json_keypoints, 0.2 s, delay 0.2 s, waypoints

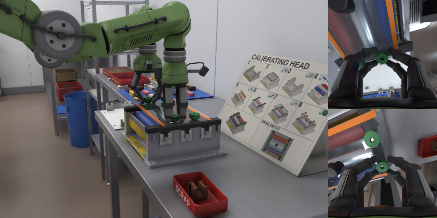R 455 -124 116, 0 0 -100, -29 -96 0, 20, tips 19 -17 147, 18 19 146, -18 18 146, -18 -18 147. L 457 96 115, 0 0 -100, -96 29 0, 20, tips 18 18 147, 18 -18 146, -18 -18 147, -18 18 146. Base. Camera 98 -925 381, 36 89 -27, 93 -38 0
{"right": {"points": [455.2, -124.0, 236.4, 461.0, -105.3, 116.4, 449.4, -143.6, 116.5], "thumb": [18.8, -17.5, 146.6], "index": [18.4, 18.5, 146.4], "middle": [-18.4, 17.7, 146.3], "ring": [-18.4, -17.7, 146.8]}, "left": {"points": [457.7, 95.6, 234.7, 438.0, 101.9, 114.8, 476.7, 90.3, 114.6], "thumb": [18.0, 18.3, 147.0], "index": [18.4, -18.0, 146.3], "middle": [-18.4, -18.0, 146.8], "ring": [-18.4, 18.1, 146.5]}, "base": [0.0, 0.0, 0.000]}

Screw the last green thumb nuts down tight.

{"right": {"points": [455.6, -123.7, 236.6, 447.1, -111.3, 116.6, 464.2, -136.7, 116.7], "thumb": [18.8, -12.5, 146.7], "index": [18.4, 14.6, 146.4], "middle": [-18.4, 13.7, 146.3], "ring": [-18.4, -11.7, 146.8]}, "left": {"points": [458.1, 96.2, 235.1, 445.0, 87.9, 115.2, 469.6, 104.6, 115.0], "thumb": [18.0, 12.3, 147.0], "index": [18.4, -14.1, 146.3], "middle": [-18.4, -13.1, 146.8], "ring": [-18.4, 13.1, 146.5]}, "base": [0.3, 0.0, 0.000]}
